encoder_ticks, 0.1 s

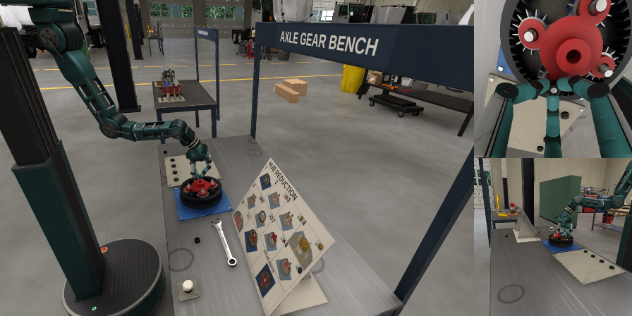R joints 23 14 82 12 -59 161, 500 -159 92, 0 0 -100, -99 13 1, 13, tips 0 -13 151, 13 8 151, -13 8 151. Torso joints 842. Base. Camera 344 -1101 708, 30 82 -49, 94 -33 2
2313,2212,2985,2185,1379,3883,13,0,-13,151,13,8,151,-13,8,151,842,0,0,2048

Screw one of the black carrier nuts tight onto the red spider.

2303,2209,2989,2146,1389,3946,10,0,-14,151,13,8,151,-13,8,151,842,0,0,2048
